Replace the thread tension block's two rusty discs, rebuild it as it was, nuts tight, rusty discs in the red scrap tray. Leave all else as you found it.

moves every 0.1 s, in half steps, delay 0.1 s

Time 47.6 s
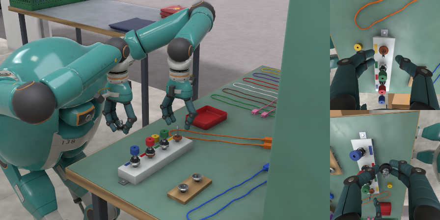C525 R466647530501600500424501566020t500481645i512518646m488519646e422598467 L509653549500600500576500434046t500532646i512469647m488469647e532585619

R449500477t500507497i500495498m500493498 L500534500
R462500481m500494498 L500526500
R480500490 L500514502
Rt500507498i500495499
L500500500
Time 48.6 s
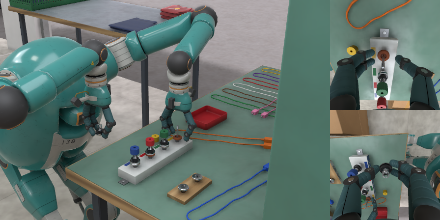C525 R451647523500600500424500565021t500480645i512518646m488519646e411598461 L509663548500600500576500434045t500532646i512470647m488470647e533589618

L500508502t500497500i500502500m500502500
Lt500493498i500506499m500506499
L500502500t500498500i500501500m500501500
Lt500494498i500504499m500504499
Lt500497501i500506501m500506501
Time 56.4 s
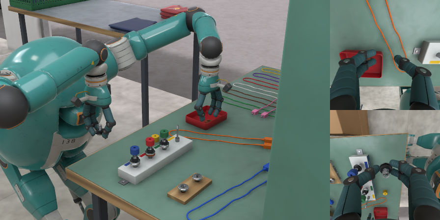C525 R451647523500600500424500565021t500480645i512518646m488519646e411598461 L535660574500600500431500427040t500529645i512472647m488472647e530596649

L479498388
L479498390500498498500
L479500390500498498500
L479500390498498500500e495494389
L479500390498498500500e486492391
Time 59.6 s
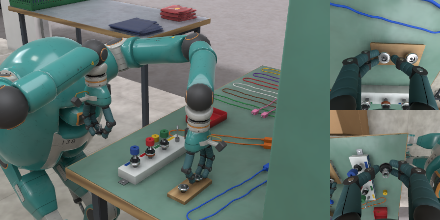C525 R451647523500600500424500565021t500480645i512518646m488519646e411598461 L519670499500600500434500424026t500522645i512479646m488479646e523600574

Lt500501500i500499500m500500501
Lt500496498i500502499m500503499
Lt500491496i500505497m500506497
Lt500488496i500508498m500508497
Li500508498m500508497
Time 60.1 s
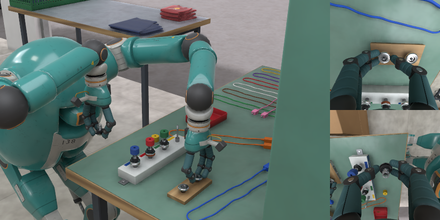C525 R451647523500600500424500565021t500480645i512518646m488519646e411598461 L519670499500600500434500424023t500520645i512480646m488481647e523600574

Li500508498m500508497
hold
hold
hold
L500494500
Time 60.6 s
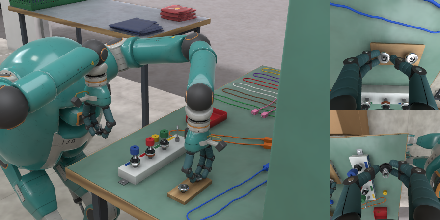C525 R451647523500600500424500565021t500480645i512518646m488519646e411598461 L519670499500600500434500424021t500519645i512481646m488481646e523600574

L500490500
hold
hold
L500500500
hold
L500498500
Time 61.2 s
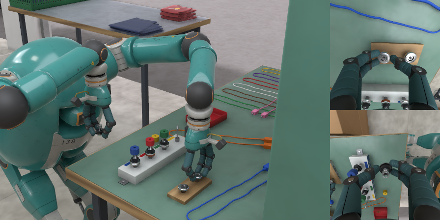C525 R451647523500600500424500565021t500480645i512518646m488519646e411598461 L519669499500600500434500424021t500519645i512481646m488481646e523600574

L500482500e496486503
L500464500500498500500e492474501
L498450502500496500500e493470505
L498446509500494500500e498474509
L497444517500486500500
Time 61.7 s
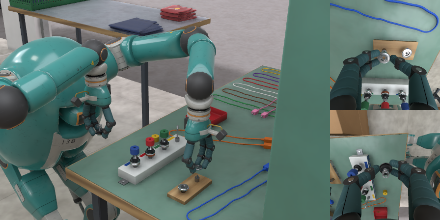C525 R451647523500600500424500565021t500480645i512518646m488519646e411598461 L519661500500600500436500423021t500519645i512481646m488481646e522596575

L495450527500476500500
L492456534500470500500
L491464538500466502500
L491478540500464502500
L491488540500462500500
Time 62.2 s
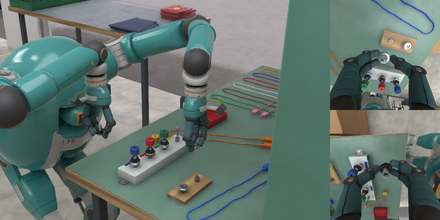C525 R451647523500600500424500565021t500480645i512518646m488519646e411598461 L518649507500600499454499411021t500519645i512481646m488481646e523588582

L491496538500464500500
L491500538502464502500
L493500540502464502500e505482536
L493500540500464500500
L491500540500464500500
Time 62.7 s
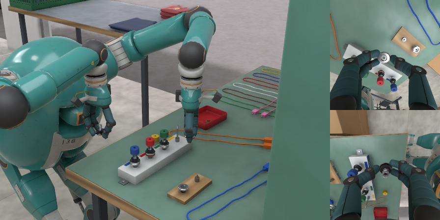C525 R451647523500600500424500565021t500480645i512518646m488519646e411598461 L515648518500600500487500401021t500519645i512481646m488481646e526583592

L491500540500462500500
L491500538500464500500
L491500540500464502500
L491502540500464502500
L491500540500464500500
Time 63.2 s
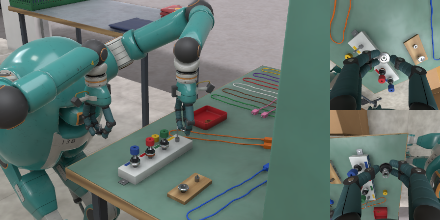C525 R451647523500600500424500565021t500480645i512518646m488519646e411598461 L513648529500600499521499402021t500519645i512481646m488481646e527580602

L491500538502464500500
L491500538502462502500
L493502540500462502500
L493500538500464500500
L493500536500468500500e506508531
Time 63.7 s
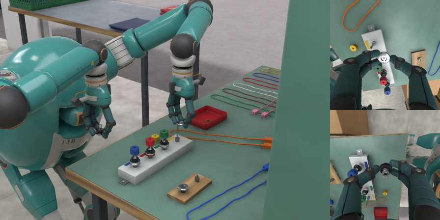C525 R451647523500600500424500565021t500480645i512518646m488519646e411598461 L511648540500600500556500417021t500519645i512481646m488481646e528579612

L492500532500472500500
L495502527500474500500
L496506523500478500500
L497520515502486500500
L499528506500494500500
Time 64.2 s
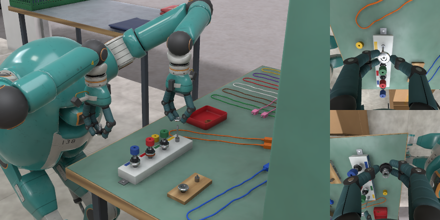C525 R451647523500600500424500565021t500480645i512518646m488519646e411598461 L509649548500600500575499433021t500519645i512481646m488481646e529580620

L498522502500498502500
L500508502
L500500500500500500500
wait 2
L500502500
hold
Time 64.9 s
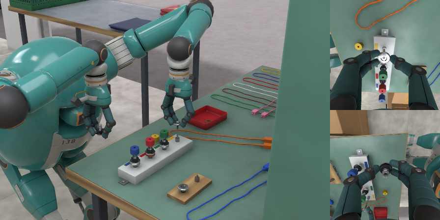C525 R451647523500600500424500565021t500480645i512518646m488519646e411598461 L509652549500600500576500435021t500519645i512481646m488481646e530581620

L502504500
L502506500
L500510500
L500514500
L500520500
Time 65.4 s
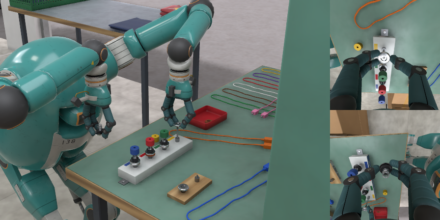C525 R451647523500600500424500565021t500480645i512518646m488519646e411598461 L509654549500600500576500435021t500519645i512481646m488481646e530582620

L500526500
L500528500
L500528500
L500528500
L500526500t500493498i500507498m500506498e501502494
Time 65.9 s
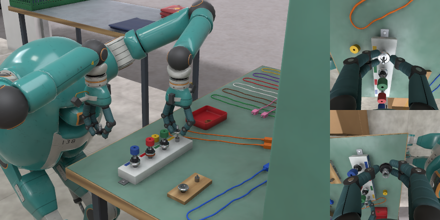C525 R451647523500600500424500565021t500480645i512518646m488519646e411598461 L509661549500600500576500435021t500519645i512481646m488481646e531584619

L500520500t500498499i500502499m500502499
L500512500t500501500i500499500m500499500
Lt500502500i500498500m500498500
Lt500503500i500497500m500497500
Lt500504500i500496500m500496500
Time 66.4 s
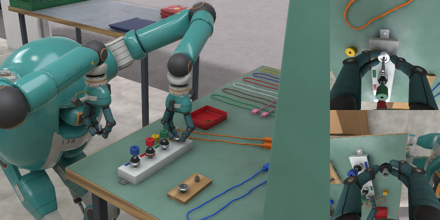C525 R451647523500600500424500565021t500480645i512518646m488519646e411598461 L509665549500600500576500435024t500520645i512480646m488480646e532585617

Lt500506500i500494500m500494500
Lt500505500
Lt500504500
R502500502 L500496500
R516500507 L500476500
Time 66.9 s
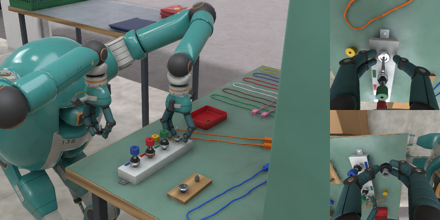C525 R451647523500600500424500565021t500480645i512518646m488519646e411598461 L509665549500600500576500435036t500527645i512474646m488474646e532585617

R531500514 L500454500
R547500522 L500436500
R560500525 L503428506t500501500i500499500m500499500
R571500531e560496538 L521438525
R578500534e561494543 L539458548e502512563
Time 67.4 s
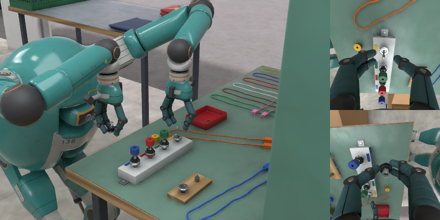C525 R461647527500600500424500565021t500480645i512518646m488519646e421599465 L509652549500600500576500435039t500528645i512473646m488473646e530582621

R582500537e562498547 L555478567
R582500537i500493498m500493498e561500552 L565496577
R580500538i500494498e554500551 L566500579
R580500536t500508497i500493497 L563502578
R580500536t500510497i500492497m500492497 L563502576
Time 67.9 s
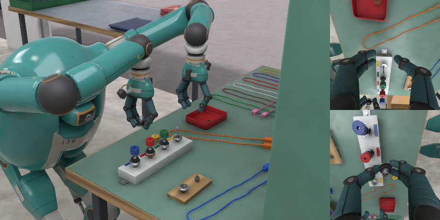C525 R482647537500600500424500565021t500480645i512518646m488519646e437598479 L524646566500600500576500435040t500529645i512472646m488472646e529587642

R580502536m500491497 L560502572
R573500533t500509497i500494498m500492497 L552500559
R564502529t500510496i500493497m500492497 L539500546
R551506523 L521500525
R536514518t500507498i500496499m500494499
